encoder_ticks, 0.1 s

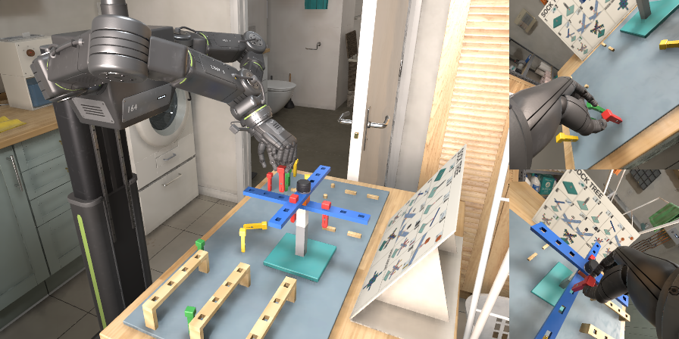R joints 109 23 -118 108 61 -65 98, 531 -35 1084, 0 0 -100, 100 -2 0, 7, tips 13 25 104, 13 51 105, 6 37 52, -9 36 47, -18 35 43. L joints 78 75 -122 137 12 -58 90, 370 248 940, 0 0 -100, -100 4 0, 15, tips 13 -20 104, 13 -59 105, 6 -36 62, -9 -34 55, -18 -32 50. Torso joints 832. Base. Camera 860 -811 1476, -41 80 -43, 89 45 -2
3291,2304,705,3280,2739,1310,3159,7,13,25,104,13,51,105,6,37,52,-9,36,47,-18,35,43,2940,2901,662,3612,2181,1386,3075,15,13,-20,104,13,-59,105,6,-36,62,-9,-34,55,-18,-32,50,832,0,0,2048

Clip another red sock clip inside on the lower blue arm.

3293,2308,704,3283,2738,1310,3158,0,14,37,101,15,41,102,6,37,52,-9,36,47,-18,35,43,2940,2896,663,3613,2182,1383,3076,16,13,-20,104,13,-59,105,6,-37,62,-9,-34,55,-18,-33,49,832,0,0,2048
